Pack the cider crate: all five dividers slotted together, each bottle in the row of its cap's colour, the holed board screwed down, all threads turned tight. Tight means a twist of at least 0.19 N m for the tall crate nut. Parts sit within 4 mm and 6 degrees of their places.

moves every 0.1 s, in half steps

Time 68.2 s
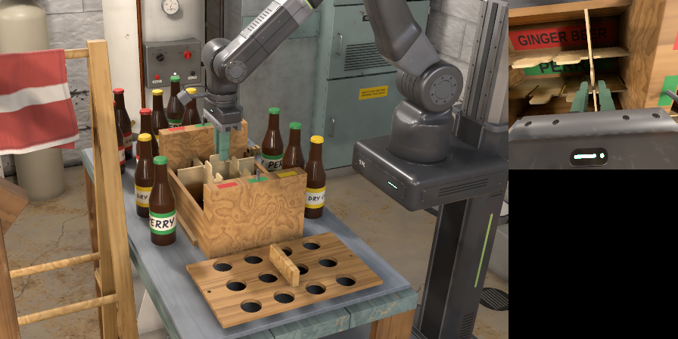C526 R488646578500600500457500590016e551519583

R498404528500482500500
R494422544500472500500
R493446556500464500500
R492464560502462500500
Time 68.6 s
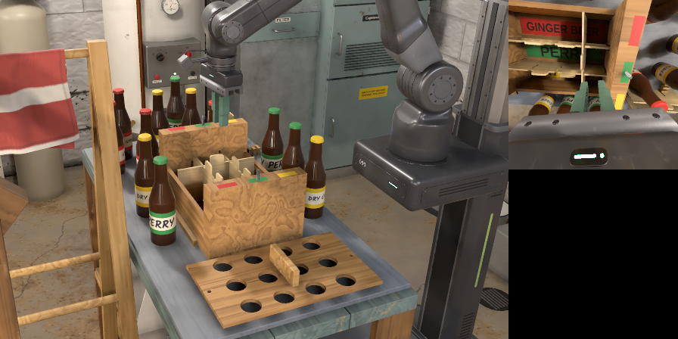C526 R487629586500600499440500580016e560512590

R492476562502460500500
R492484562500460500500
R492488560500462500500
R492492560502462500500
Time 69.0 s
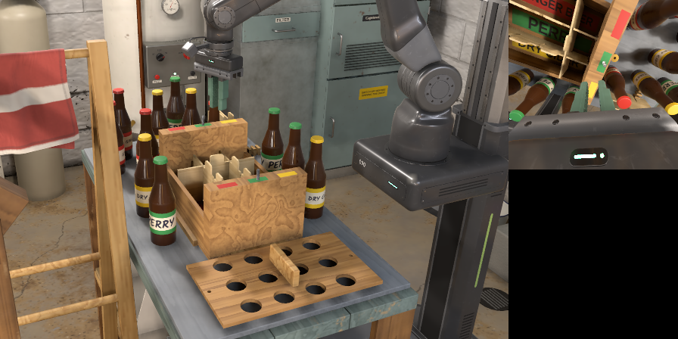C526 R485626597500600499422500562016e560512595

R494494560502460500500
R494496560500460500500
R492496560500462500500
R492496560502462500500
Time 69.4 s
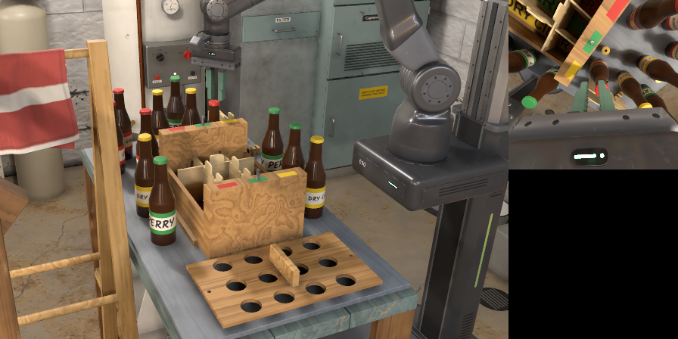C526 R483625612500600499406500534016e558512601

R492498560502460500500
R492500560500460500500
R494508560500462500500
R494518560500462500500
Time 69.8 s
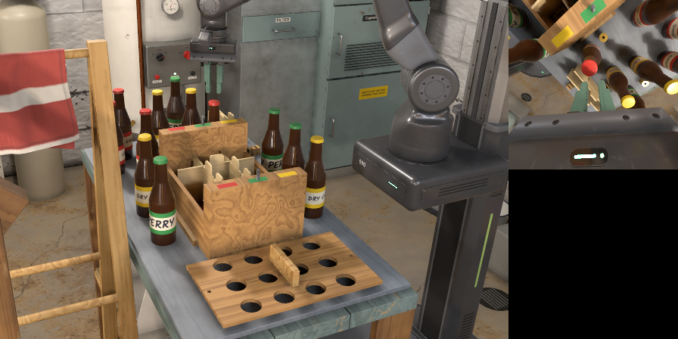C526 R481625625500600499400500505016e555514606

R493530558502460502500
R493542558502460502500
R495550558500462500500
R493550558500462500500
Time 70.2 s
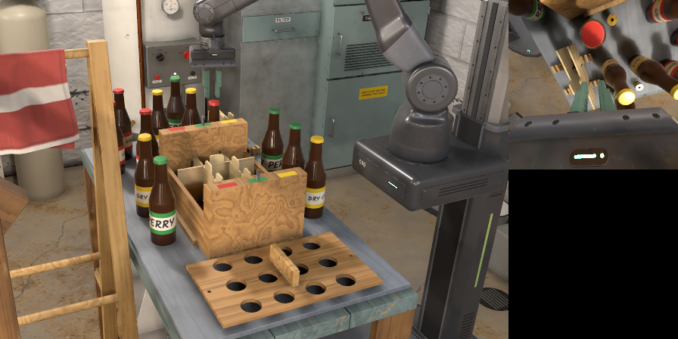C526 R479634637500600500403500476016e548519612

R494544550502466500500
R497532538502474500500
R499518522500486502500
R501506508500494502500
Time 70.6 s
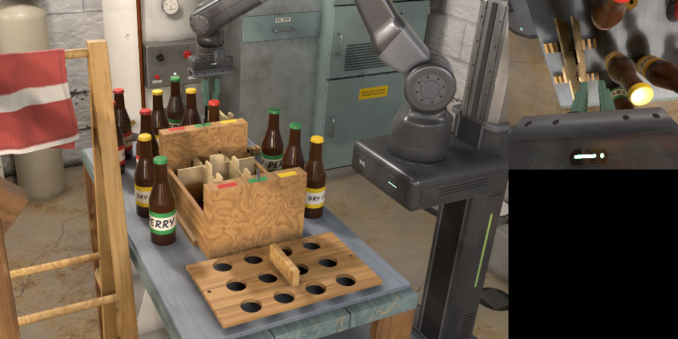C526 R478642646500600500409500458016e543523617

hold
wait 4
R504498499
hold
hold
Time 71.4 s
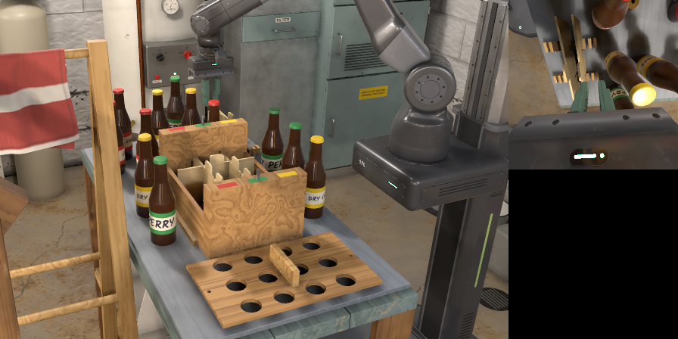C526 R478642646500600500410500457016e543523617

hold
R523510507
R541524513
R535544510
R518556504
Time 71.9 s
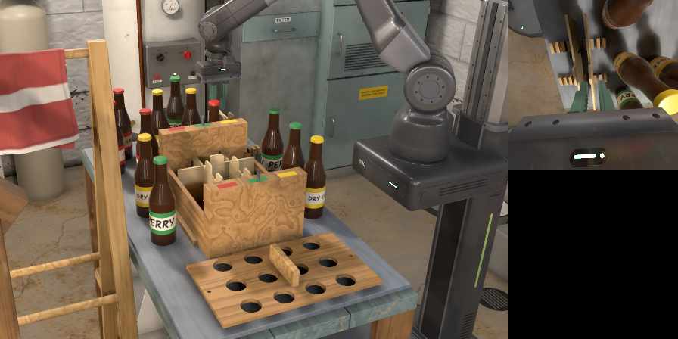C526 R483645648500600500409500457016e543524618

R506554501
R502540500
R504520499
hold
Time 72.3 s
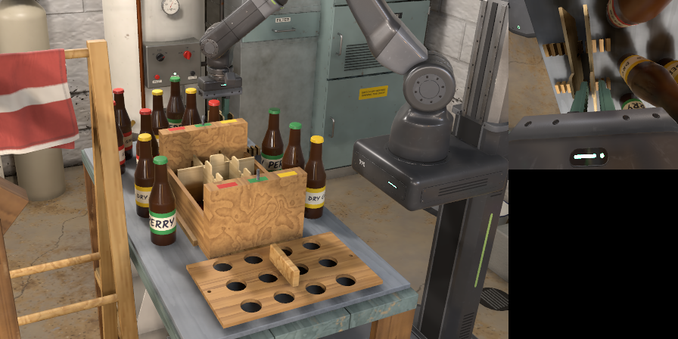C526 R484656648500600500409500457016e538528620

R502498498
R502498498500500500484
hold
hold
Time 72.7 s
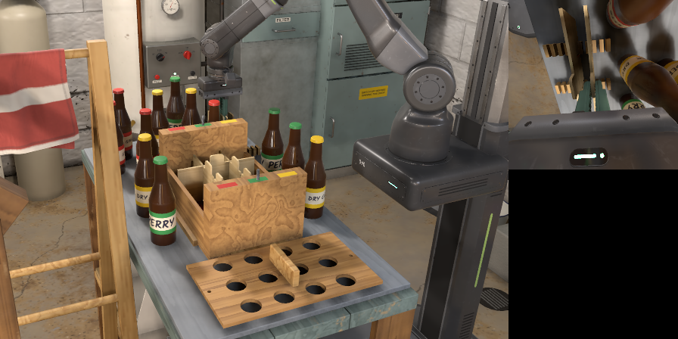C526 R484656648500600500410500457006e538528620

R502498500
R502496500
R502480498
R502458498
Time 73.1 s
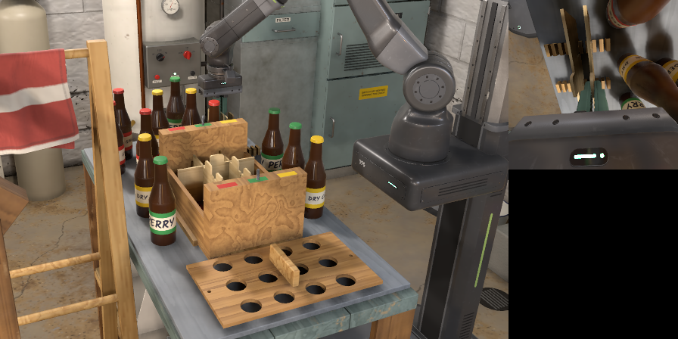C526 R484655648500600500409500457003e539527619

R502430496500502500500
R503410492500504500500
R504398482500506500500
R507394477500510500500
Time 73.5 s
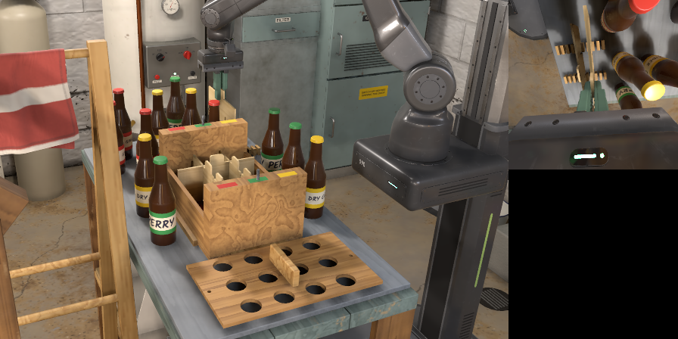C526 R484635646500600500408500461003e549519616

R510394469500514500500
R511396463500516500500
R510400455500520500500
R511406447500524500500
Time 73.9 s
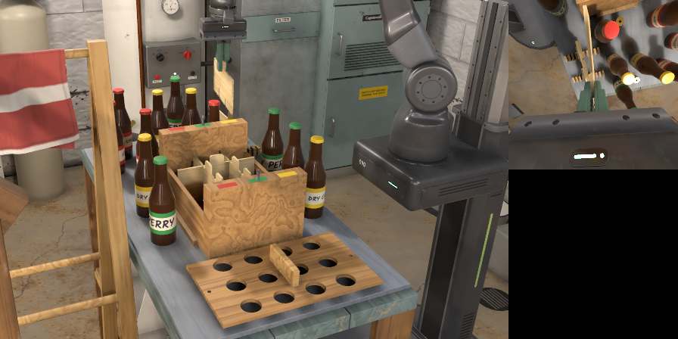C526 R486615639500600500404500471003e562511611

R514424433500528500500
R516446421500532500500
R517474417498536500500
R517494415498538500500
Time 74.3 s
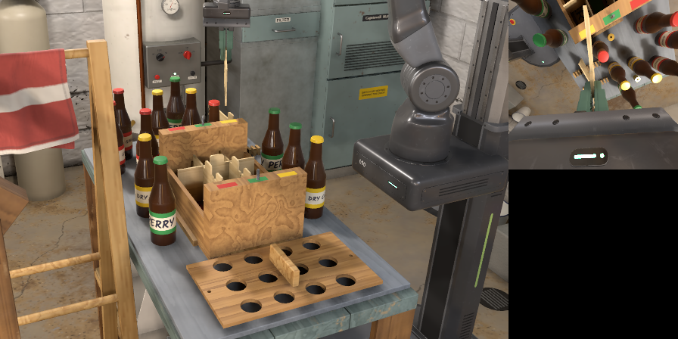C526 R489604621500600500400500498003e571506605

R517508415498538500500
R517510415500538500500
R519512416500538500500
R519510416498538500500
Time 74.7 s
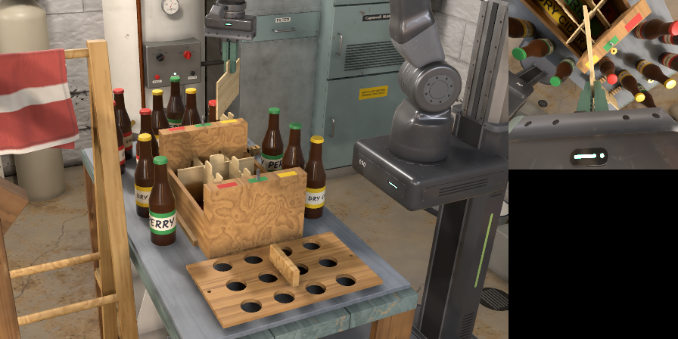C526 R492606603500600501404500526003e574505599

R519510416498536500500
R519510416500536500500
R519512416500538500500
R517512415498538500500
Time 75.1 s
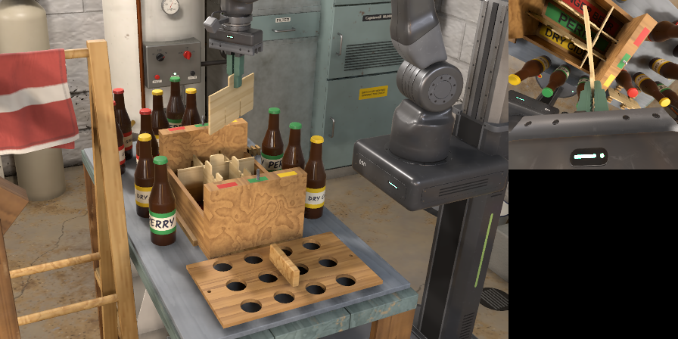C526 R496609585500600501414499552003e576505594

R517510415498538500500
R517510417498538500500
R518512418500538500500
R518512418500538500500
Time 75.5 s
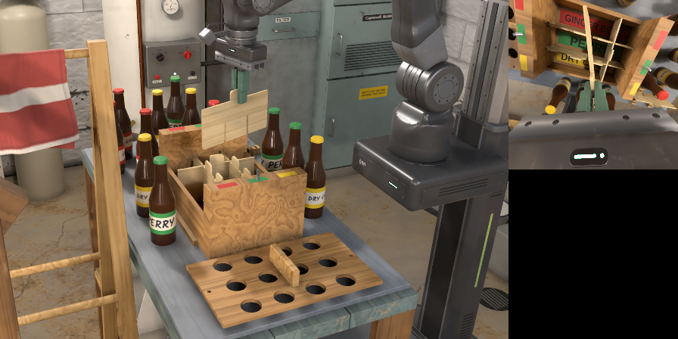C526 R499612567500600501432499574003e576506588

R517514415498536500500
R517520417498536500500
R515542427498532500500
R513564443500526500500
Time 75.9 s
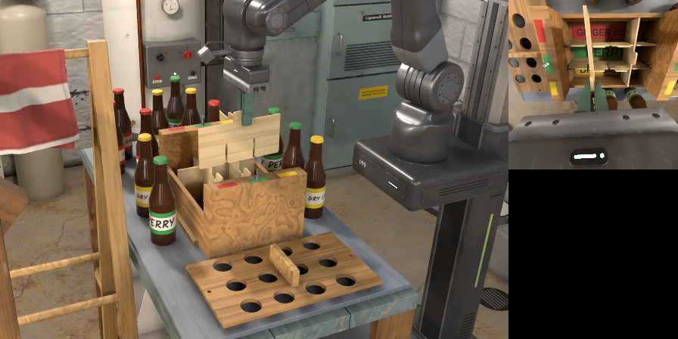C526 R502619550500600500452500588003e574508580

R508564467500516500500
R504548486498508502500
R502526498
hold
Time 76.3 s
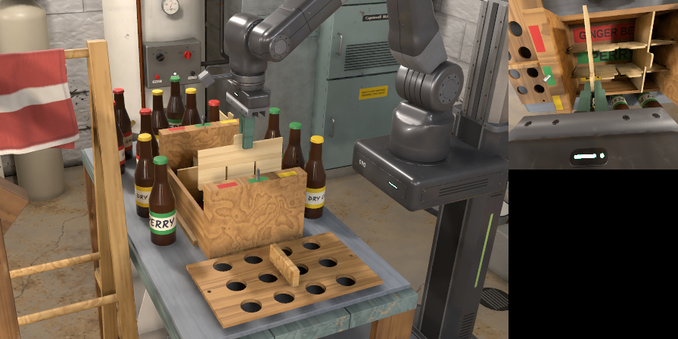C526 R503628547500600500458500591003e570511575

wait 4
R502498502
R499498504
hold
R502498502
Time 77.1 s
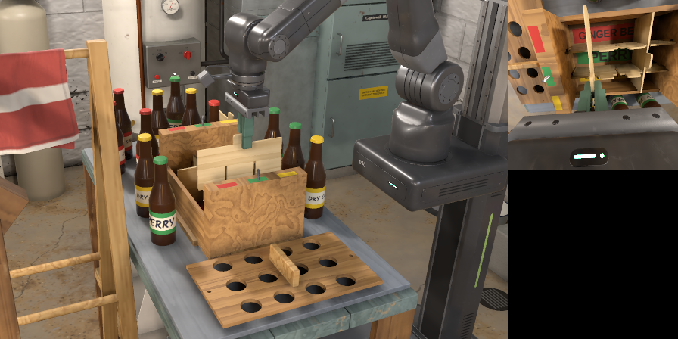C526 R502628547500600500457500590003e569511575

hold
R502502500
R502520500
R502538500
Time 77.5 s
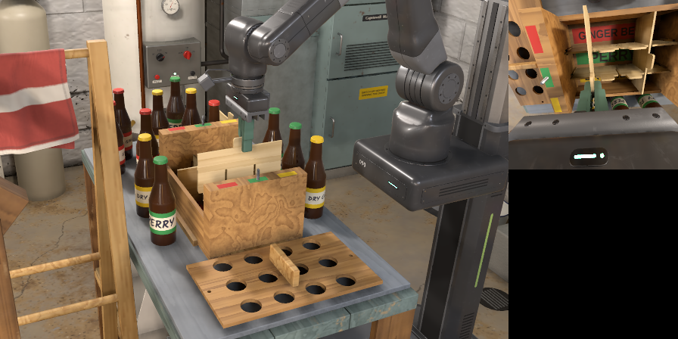C526 R502631547500600500457500590003e568512575

R502548502
R502552502
R502552502500500500500
R504554501
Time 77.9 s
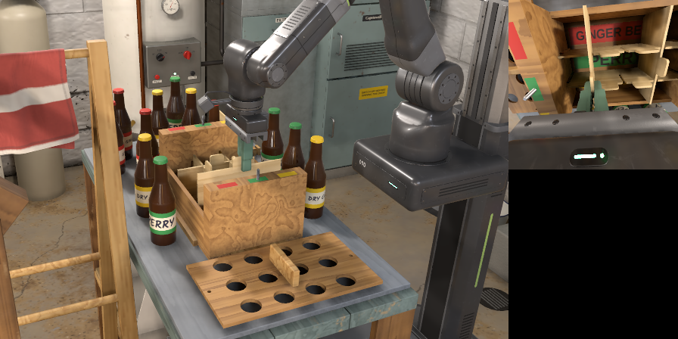C526 R502642547500600500457500590003e563516571

R504552502
R502550502
R502544502
R502534500
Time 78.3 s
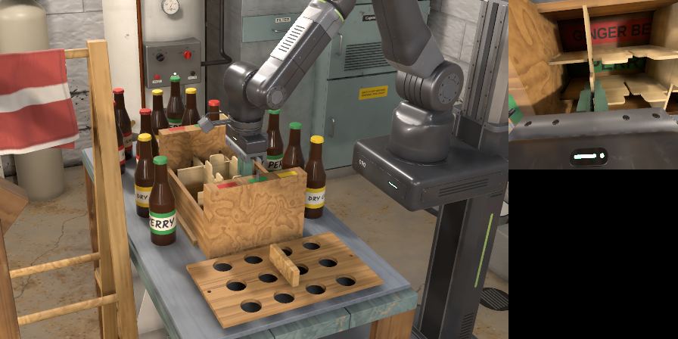C526 R502653547500600500457500590003e557521566

R502518500
hold
hold
R502502502500500500513
hold
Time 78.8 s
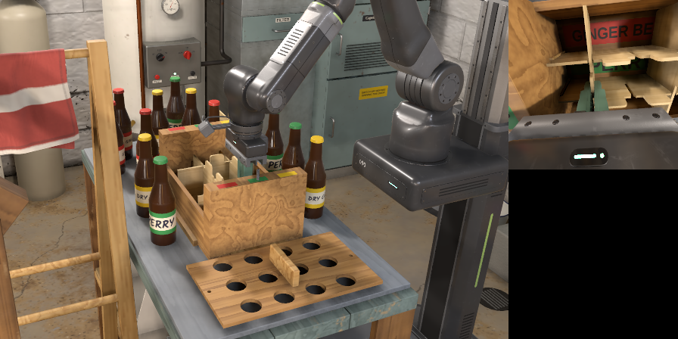C526 R502654547500600500457500590003e556522566

hold
hold
R502482500
R502456502
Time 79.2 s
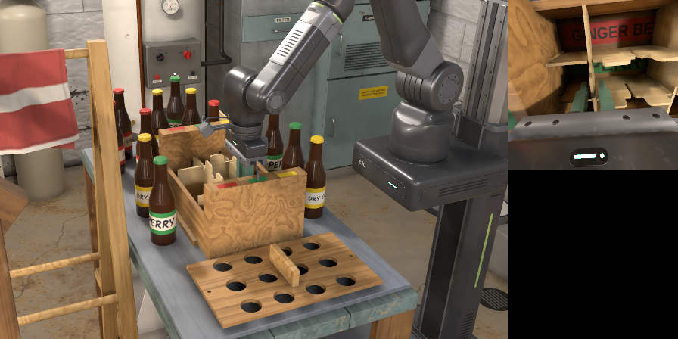C526 R502653547500600500457500590016e556521566

R501428508500496500500
R497406520500492500500
R493410541500482500500
R489434567500472500500
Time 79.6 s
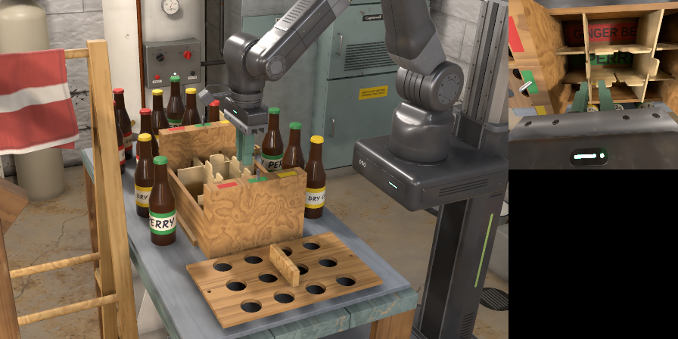C526 R502638550500600500453500589016e565513574

R487460585500464500500
R486478591500460500500
R485486589500460500500
R485488589502462500500
